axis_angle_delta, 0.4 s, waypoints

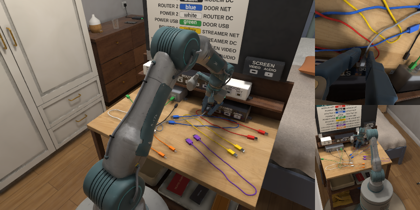R 643 -105 29, 11 23 -97, 16 96 25, 19. Base. Camera -217 -268 645, 74 37 -56, 42 -91 -5

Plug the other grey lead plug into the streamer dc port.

position: -1.7 -0.3 3.3; rotation: -0.84 0.53 0.08 0.5
base: 0.0 0.0 0.0
